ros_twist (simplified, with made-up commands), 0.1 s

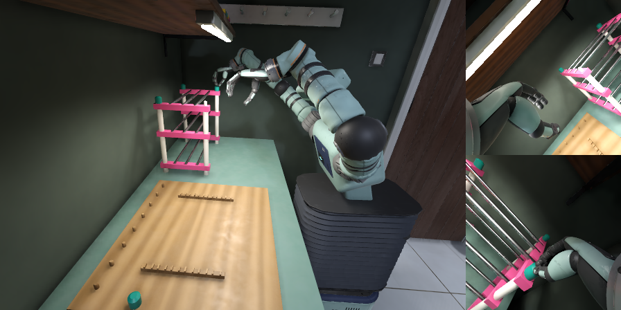R 659 -370 352, 26 0 -97, 97 -1 26, 1, tips 14 34 104, 17 45 104, 3 51 105. L 537 174 386, 42 -7 -91, -89 16 -42, 40, tips 13 -11 105, 17 -64 105, 4 -65 106. Base. Camera 526 873 512, 3 -90 -42, -100 -5 4

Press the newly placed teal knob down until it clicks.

right_twist: {linear: {x: 0.007, y: 0.002, z: -0.018}, angular: {x: 0.00, y: 0.00, z: 0.00}}
right_gripper: {position: 0.000}
right_thumb: {thumb_x: 0.000, thumb_y: 0.000, thumb_z: 0.000}
right_index: {index_x: 0.000, index_y: 0.000, index_z: 0.000}
right_middle: {middle_x: 0.000, middle_y: 0.000, middle_z: 0.000}
left_twist: {linear: {x: 0.000, y: 0.000, z: 0.000}, angular: {x: 0.00, y: 0.00, z: 0.00}}
left_gripper: {position: 0.041}
left_thumb: {thumb_x: 0.000, thumb_y: 0.000, thumb_z: 0.000}
left_index: {index_x: 0.000, index_y: 0.000, index_z: 0.000}
left_middle: {middle_x: 0.000, middle_y: 0.000, middle_z: 0.000}
cmd_vel: {linear: {x: 0.000, y: 0.000}, angular: {z: 0.00}}
